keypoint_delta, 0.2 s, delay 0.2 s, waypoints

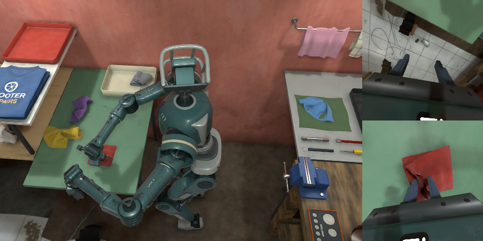R -462 1443 865, -11 93 36, 13 -34 93, 26. L -453 1332 595, 0 100 0, 100 0 9, 66. Base. Camera 2274, -1 79 61, 100 1 0

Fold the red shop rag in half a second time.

R499494491498506480503492519 L500500500 B499500500
